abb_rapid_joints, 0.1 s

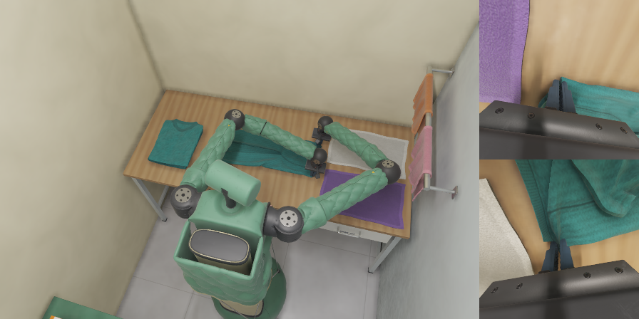R joints 90 51 -107 97 -89 69 -134, 804 -301 836, 0 9 -100, 1 100 9, 6. L joints 89 -5 -107 94 88 -78 99, 575 -300 836, 0 9 -100, 1 100 9, 3. Torso joints 666. Base. Camera -510 -339 2698, 49 22 -84, 27 -96 -10
T_ROB_R: MoveAbsJ [89.6,50.6,-107.0,97.2,-89.4,68.9,-133.8], vmax, fine, tool0;
T_ROB_R: g_MoveTo 6.0;
T_ROB_L: MoveAbsJ [88.9,-4.6,-106.7,94.3,87.7,-78.4,98.8], vmax, fine, tool0;
T_ROB_L: g_MoveTo 3.3;
Set_torso [665.7];
Set_base [0.0,0.0,0.0];

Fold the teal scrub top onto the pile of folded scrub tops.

T_ROB_R: MoveAbsJ [89.7,50.7,-106.9,97.3,-89.4,69.1,-133.7], vmax, fine, tool0;
T_ROB_R: g_MoveTo 7.2;
T_ROB_L: MoveAbsJ [89.0,-4.5,-106.6,94.5,87.8,-78.5,98.9], vmax, fine, tool0;
T_ROB_L: g_MoveTo 1.7;
